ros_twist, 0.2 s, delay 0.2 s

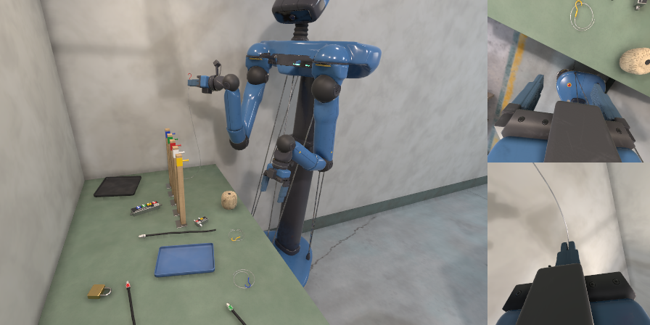R 443 -273 545, 38 -92 -10, 91 35 24, 2. L 329 217 149, 22 0 -98, 0 -100 0, 94. Base. Camera 994 837 700, -57 -71 -42, -79 61 5

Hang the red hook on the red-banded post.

right_twist: {linear: {x: 0.084, y: 0.127, z: -0.210}, angular: {x: -0.59, y: 0.59, z: 0.81}}
right_gripper: {position: 0.000}
left_twist: {linear: {x: 0.000, y: 0.000, z: 0.000}, angular: {x: 0.00, y: 0.00, z: 0.00}}
left_gripper: {position: 0.094}
cmd_vel: {linear: {x: 0.000, y: 0.000}, angular: {z: 0.00}}
